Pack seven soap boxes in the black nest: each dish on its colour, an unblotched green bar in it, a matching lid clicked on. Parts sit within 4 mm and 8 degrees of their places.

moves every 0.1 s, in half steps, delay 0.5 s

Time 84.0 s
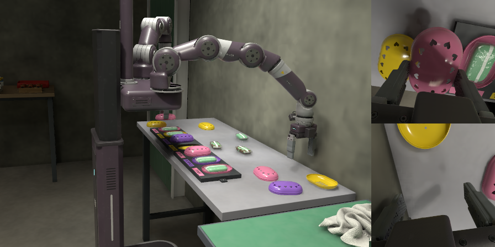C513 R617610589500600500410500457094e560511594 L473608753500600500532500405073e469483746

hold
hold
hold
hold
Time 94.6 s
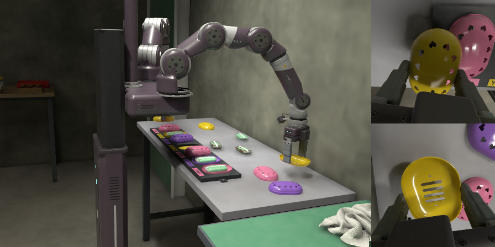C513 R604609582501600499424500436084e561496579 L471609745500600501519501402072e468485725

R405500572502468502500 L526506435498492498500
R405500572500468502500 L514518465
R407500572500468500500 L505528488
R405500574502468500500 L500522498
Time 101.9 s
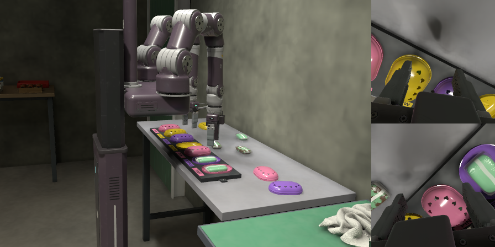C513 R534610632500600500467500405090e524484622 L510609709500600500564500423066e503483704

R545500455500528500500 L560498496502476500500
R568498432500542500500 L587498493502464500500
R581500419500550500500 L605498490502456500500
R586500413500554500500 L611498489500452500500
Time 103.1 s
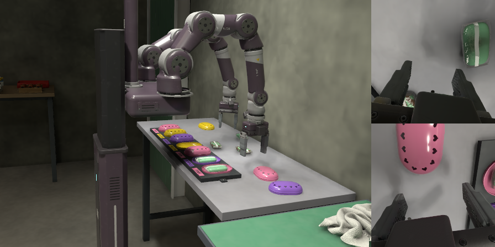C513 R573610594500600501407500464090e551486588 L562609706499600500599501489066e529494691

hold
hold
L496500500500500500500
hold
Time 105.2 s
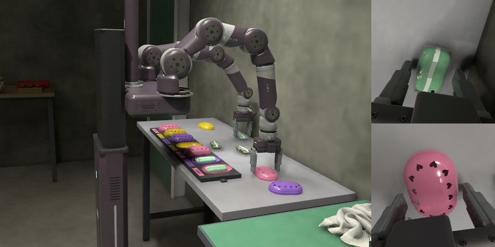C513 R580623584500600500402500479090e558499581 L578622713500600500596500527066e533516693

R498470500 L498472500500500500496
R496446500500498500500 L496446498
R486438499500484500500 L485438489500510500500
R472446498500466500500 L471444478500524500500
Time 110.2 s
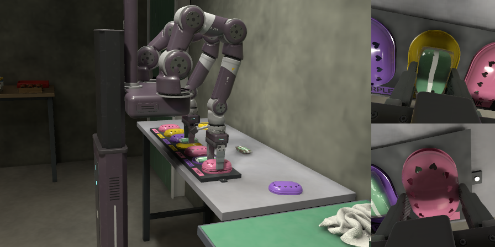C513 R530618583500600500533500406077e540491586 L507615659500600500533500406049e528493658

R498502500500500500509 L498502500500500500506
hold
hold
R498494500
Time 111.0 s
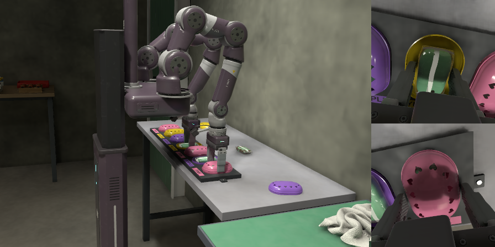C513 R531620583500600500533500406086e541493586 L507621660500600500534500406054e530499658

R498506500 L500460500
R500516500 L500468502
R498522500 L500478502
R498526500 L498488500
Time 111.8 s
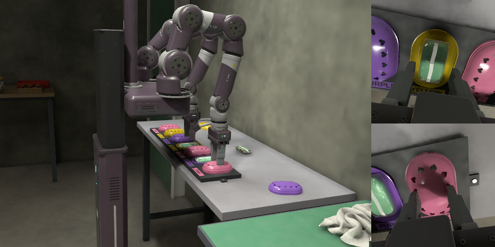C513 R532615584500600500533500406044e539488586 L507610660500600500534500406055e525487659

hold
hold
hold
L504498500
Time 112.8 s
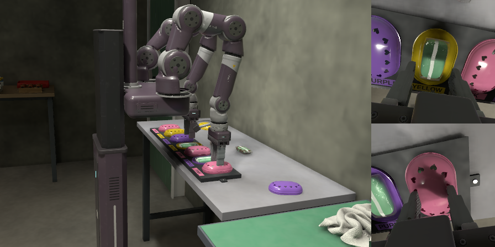C513 R532615584500600501533501406044e540488585 L507609660500600500534500406055e525485659

R521476483498506500523 L526500600500452500500
R542488467500510500500 L527494608502450500500
R563496452500512498526 L529490606502452500500
R574500440500512500500 L532492606502452500500
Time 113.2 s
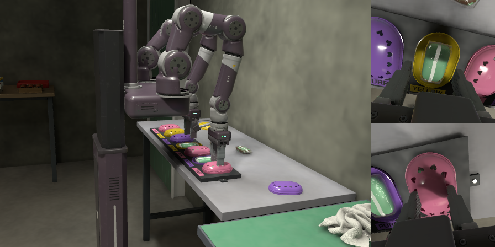C513 R532614584500600501533501406044e539488585 L508610663500600500541500409081e525485661

R580498437498512500500e540502444 L530496606502452502500e479496543
R582496437498512500500e543500447 L530500606502450502500e470504560
R582496439498514498500e527504452 L532500606500450500500e474510559
R582496439500514498500e515510457 L527502608502452498500e480514557
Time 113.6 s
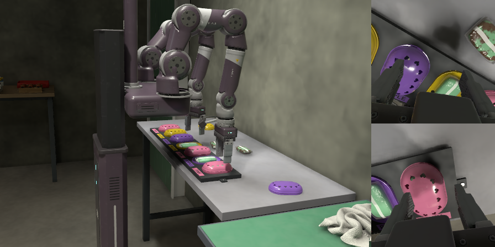C513 R539610579500600501528501404081e539483580 L514609684500600499569499427090e521484684

R582496437500512498500 L525502608502452500500
R582496437500512498500 L527498608502452500500
R578498439498514500500 L531498608502450500500
R563500450498512500500 L531500608502452500500
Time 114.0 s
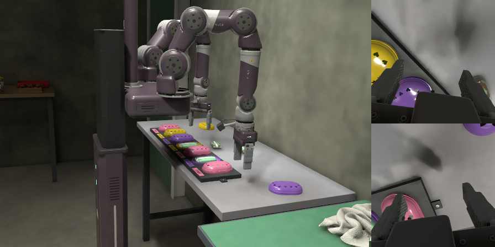C513 R558610565500600500518500402090e548484566 L522608708500600499591500459090e513483702

R546500463498510498500 L529500608502452500500
R523498479500506498500 L529498608502450500500
L528498604502452500500
L523498586502456500500
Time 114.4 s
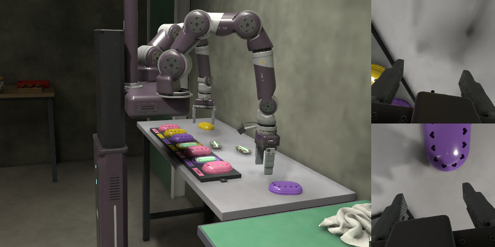C513 R573610554500600501510501401090e550486559 L527608728500600499599500488090e510486710

R498500500 L516500563502462498500
L508500533502476498500
L503498510
hold
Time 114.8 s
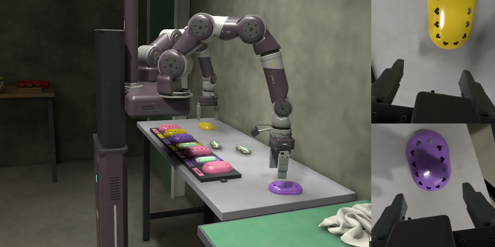C513 R581610547500600501504501400090e552489555 L534608750499600499597501523090e508494718

L500498498502500500500
hold
hold
hold
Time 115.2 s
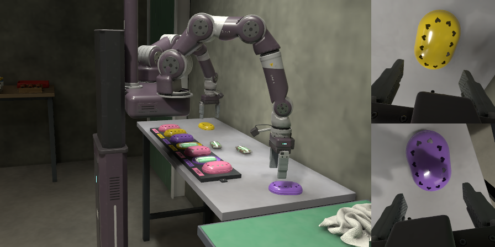C513 R581610547500600500504500400090e552489555 L537609761500600499590500544090e507502723

hold
L496498498
hold
hold
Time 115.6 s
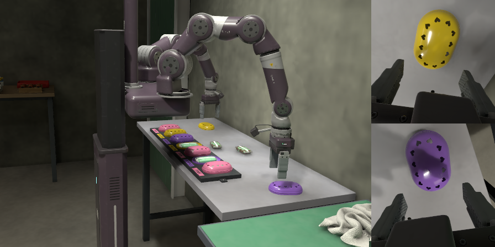C513 R581610547500600500504500400090e552489555 L537608761500600500590500544090e507502723

hold
R516520501 L491520511500506500500
R530542502500502500500 L485542523500512500500
R532552502 L484554525500512500500
R524550501 L489550519500508500500
R512542501 L491540509
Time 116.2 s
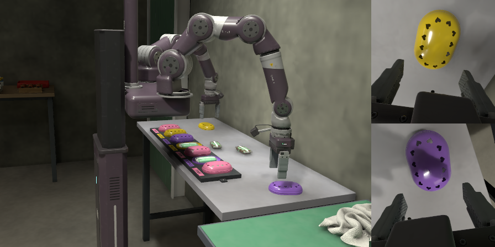C513 R581610547500600500504500400090e552489555 L537608761500600500590500544090e507502723

R502530500 L496528502
R500516498 L498516500
R498510498500500500480 L498510498500502498480
hold
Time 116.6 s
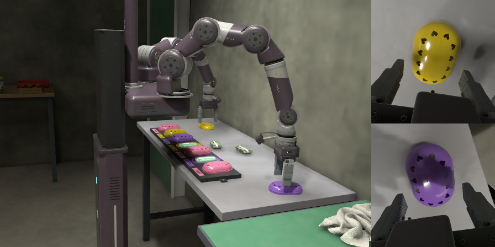C513 R587618547500600500503500400090e556497555 L535617765499600500593501538090e506510725

L498500500500500500500
hold
R500494500 L500496500
R500472500 L500474498
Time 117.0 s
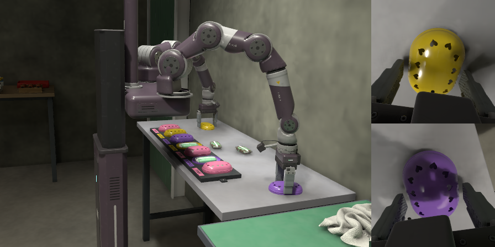C513 R588624548500600500503500400090e559503555 L534623766500600500593500537089e506517726

R496448502500500500496 L498448496500502500500
R485438509500498500500 L493436486500510500500
R471444522500496500500 L488444467500520500500
R451460541500492500500 L484460439500530500500
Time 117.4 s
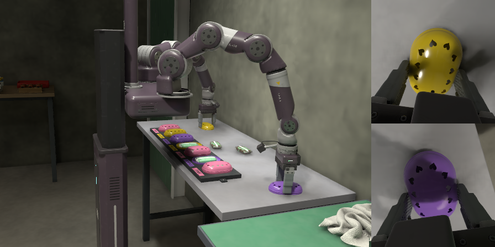C513 R588624548500600500503500400073e559504555 L534623766500600500593500536073e506517726

R436474558500490500500 L477474416500538500500
R424488569500490502500 L472486402498542500500
R419494573502490502500 L470492396498544500500
R417498575502490500500 L471496392498544502500
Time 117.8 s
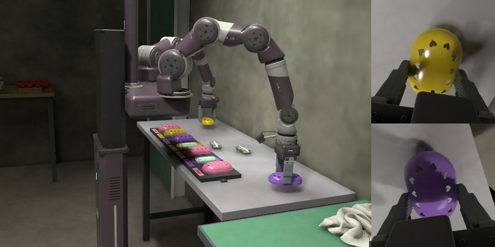C513 R586615549500600500504500400073e556496556 L534613764500600500595500532073e505509726

R417498575502490500500e474484557 L471498392500544502500
R415500575500490500500e460492560 L469498392498542500500e510482475
R417500575500490502500 L469498392498542500500
R417502575500490500500 L469498392500544500500
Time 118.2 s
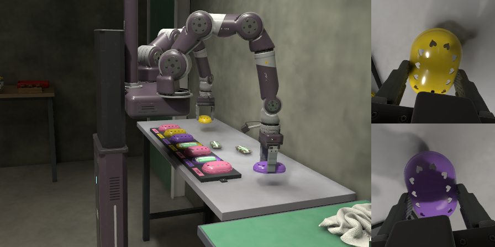C513 R573610561500600499511499401073e552487563 L529609747501600500600499505073e506494720

R417506575500490500500e473502576 L471500392498544500500
R417504575500490500500 L470500394498542502500
R417502577502490502500 L468498394500542500500
R417500577504490502500 L467500392500542500500
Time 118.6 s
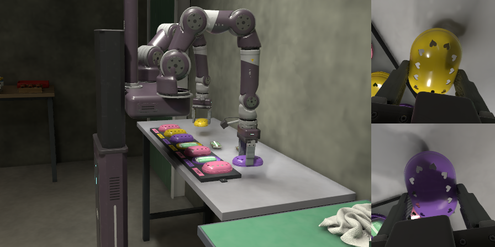C513 R556610577501600500518500402073e546483575 L523609725500600500597500475073e508486711

R419500573504490502500 L469500392498544500500
R432502560502490500500 L469506392498544500500
R451508543502492500500 L471510392498544500500
R474518524 L471508390498542500500
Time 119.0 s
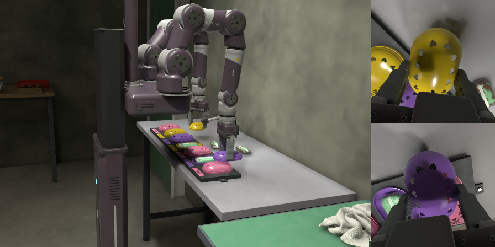C513 R539610592501600498525498403073e539483591 L517609703500600500584500446073e513483702

R492528507502498502500 L470504394498542500500
R498522500 L475500412498540500500
L480502437498534502500
L488516465498520500500
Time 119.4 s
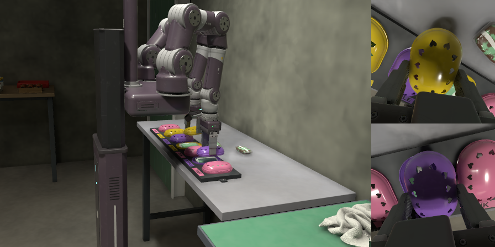C513 R524611606501600499532498405073e527484608 L511609681500600501563501423073e520483686

L497528488498508500500
L500520498
hold
L498500500500500500505
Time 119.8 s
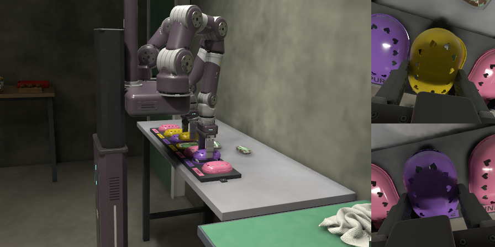C513 R522615608500600500533500406074e525488612 L506610662500600501538501408073e524487663

hold
R498498498500500500490
hold
hold
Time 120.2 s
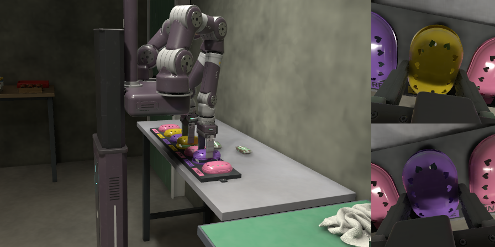C513 R522615608500600500533500406077e525488612 L505614659500600500533500405074e526491657

hold
R496504502 L498502498500500498490
R494508502 L496508498
R494512500 L496512498498498500500
R496512500502498500500 L498512498
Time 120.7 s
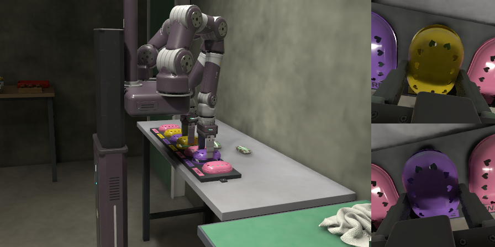C513 R522615608500600500533500406077e525488612 L505614659500600500533500405077e526491657

R498510500 L500510500500500500500
R500506500 L500508500
R502504500 L502504500
R504502500 L504500500
R502502500 L502500500
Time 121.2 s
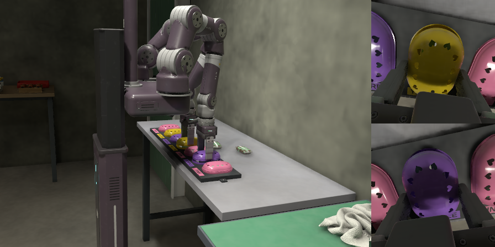C513 R522617608500600500533500406077e525490613 L505616659500600500533500406077e527493657

R500502500500500498510 L500504500500500500510
R498502500500500498509 L498504500500500500509
L498500500
hold
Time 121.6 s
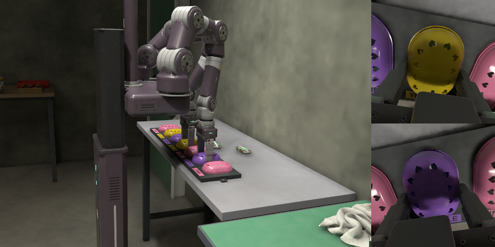C513 R522619608500600500534500406077e526492613 L505618659500600500533500406077e527495657

R500494500 L498494500
R504474502 L504474502
R508458502 L508456502
R506466500 L506466502
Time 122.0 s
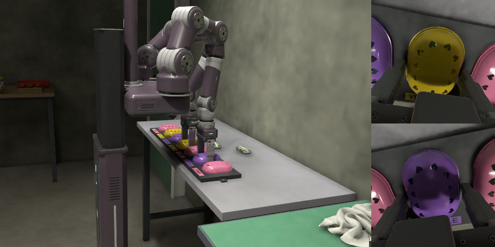C513 R522619608500600500534500406086e526493613 L506619659500600500533500406086e527496658

R502486500
L500498500
R500498500500500500460 L500498500500500500460
R498498500500500500460 L498498500500500500460
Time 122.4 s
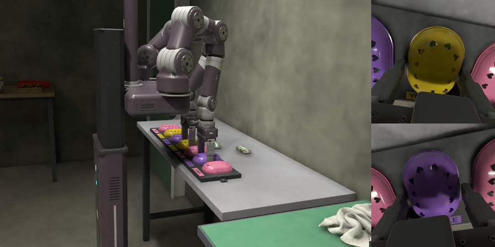C513 R523618609500600500534500406086e526491613 L506617659500600500533500406086e527494658

R498498498500500500469 L498498500500500500460
L498500500500500500487
R498502500
R498510500 L498508498
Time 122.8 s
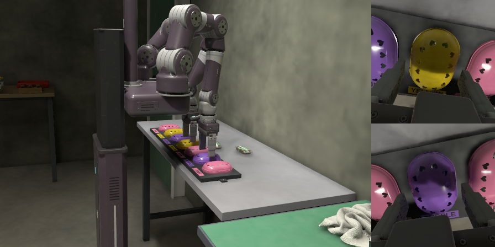C513 R524613609500600500534500406086e526486611 L507612660500600500533500406086e525489659

R498518500 L498518498
R498522500 L498524500
R498526500 L496524500
R500526500 L498526500
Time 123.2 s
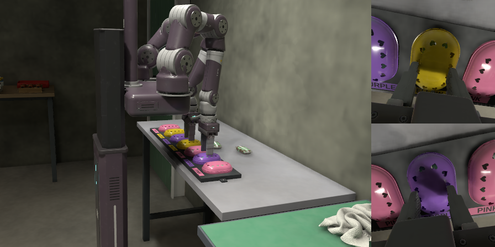C513 R524613609500600500534500406044e526486611 L507612660500600500533500406044e525489659

R502500502500500500500 L502500502500500500500
hold
L502502500
hold
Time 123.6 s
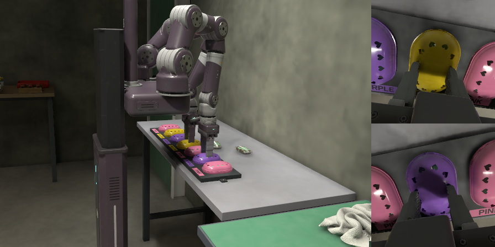C513 R524615609500600500534500406044e526488612 L507614660500600500533500406044e526491659

hold
R500498500 L500498500
R500482498 L500482500
R500464498502500500500 L500466502
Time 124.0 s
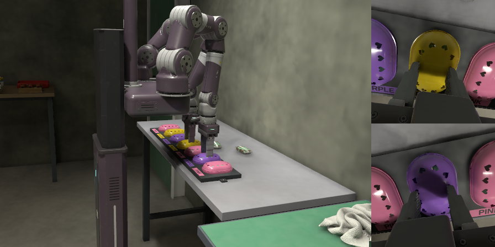C513 R524615609501600499534499406044e526488612 L507614660500600499533499406044e526491659

R507470490 L499472512
R519488477500500500525 L500488526502500500525
R541498460 L505498550
R555500445500500500540 L512500569500500500533
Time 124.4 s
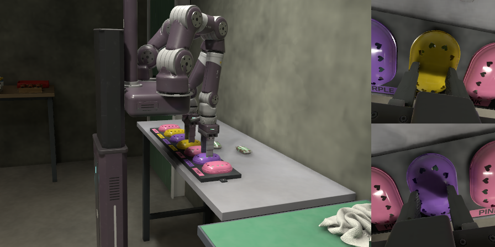C513 R524615609501600499534499406044e526488612 L507614660500600500533499406044e526490659

R564500436500500500525 L513500581
R566500430 L511498587
R569498428 L511496589502500500500
R569494428 L511490589
